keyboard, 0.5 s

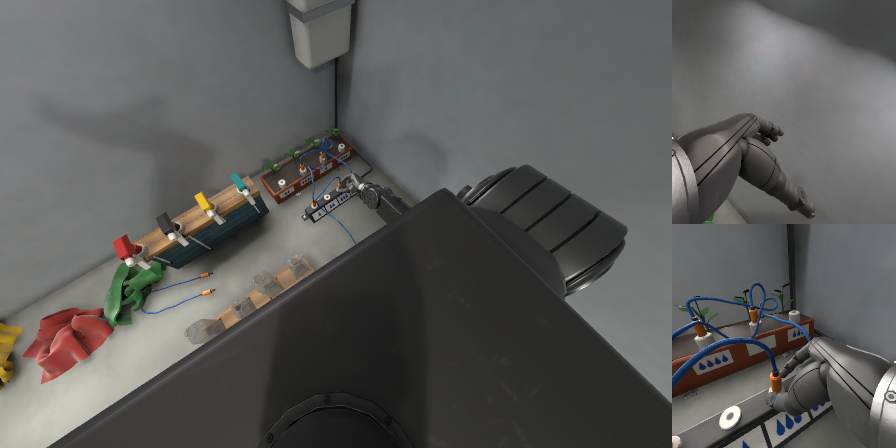R 22 725 483, -69 71 13, 16 -2 99, 15, tips 15 21 105, 12 58 105, 6 38 55, -8 36 49, -19 35 45. L -447 73 101, 3 31 95, 100 3 -5, 81, tips 13 10 103, 18 -89 104, 3 -89 105, -11 -90 102, -24 -88 86. Base. Head -34 66. Camera 783, 0 91 41, 100 0 0

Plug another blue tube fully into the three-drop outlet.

R> a2 r10 thumb -1 1 0 index 0 -1 0 middle 0 0 5 ring 0 -1 4 little 0 -1 4
